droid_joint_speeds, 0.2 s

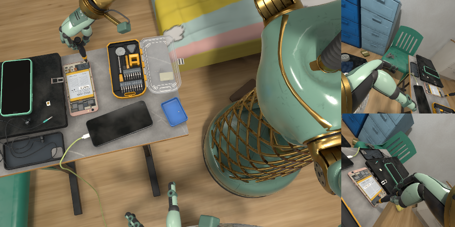R joints 138 37 23 88 -71 -25 28, 521 -249 118, 10 -3 -99, 99 13 9, 5, tips 13 30 104, 20 47 105, 5 48 106. L joints 170 22 -14 120 -109 30 150, 425 164 212, 19 -87 -45, -88 -35 32, 81, tips 13 10 103, 18 -89 104, 3 -89 105. Torso joints 419. Camera 398 200 853, -7 -29 -95, -97 22 0

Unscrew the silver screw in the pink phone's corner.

[0.28, -1.58, -1.22, 0.16, 0.13, 0.30, 2.57, 1.00, 0.000, 0.000, 0.000, 0.000, 0.000, 0.000, 0.000, 0.000, 0.000, 0.01, -0.01, 0.00, 0.00, -0.01, 0.01, 0.01, 0.00, 0.000, 0.000, 0.000, 0.000, 0.000, 0.000, 0.000, 0.000, 0.000, -0.002]
